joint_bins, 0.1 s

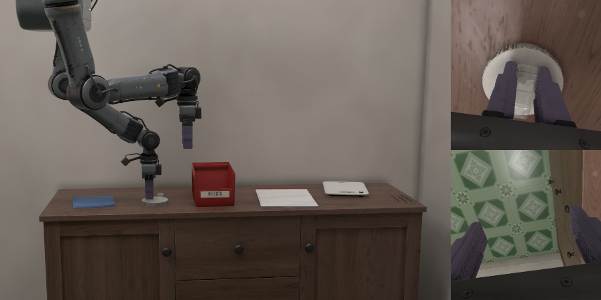R joints 8 -6 -38 90 0 -99 38, 391 33 1075, 0 0 -100, 0 100 0, 94. L joints -16 -6 18 77 1 -60 -19, 258 317 835, 0 0 -100, 0 100 0, 23. Torso joints 743. Base. Camera 319 -1968 1380, 10 98 -16, 100 -10 0

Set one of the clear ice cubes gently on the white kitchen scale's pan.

128 128 128 128 128 128 128 255 125 127 128 136 128 123 128 55 128 128 128 128
